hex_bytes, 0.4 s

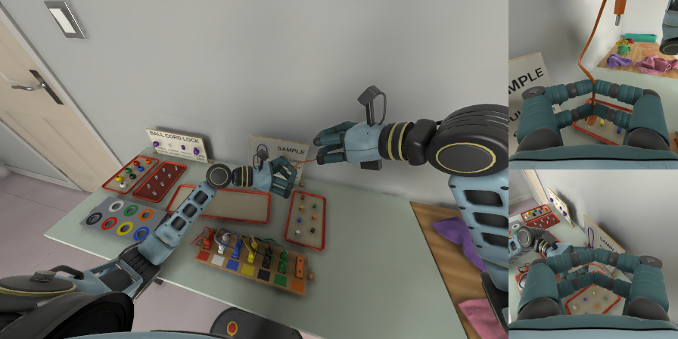R 149 234 321, -53 50 68, 79 1 61, 0, tips 19 -3 110, 19 6 111, -19 5 110, -19 -5 110. L 125 362 331, 99 10 9, 9 1 -100, 0, tips 19 5 109, 19 -7 109, -19 -6 109, -19 6 109. Base. Camera 512, 0 71 70, 100 0 0

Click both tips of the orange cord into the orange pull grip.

8F87FC778800800800FFC80080080080080080080080080080080080091A7F87E7800800800FFF800800800800800800800800800800800800800800800
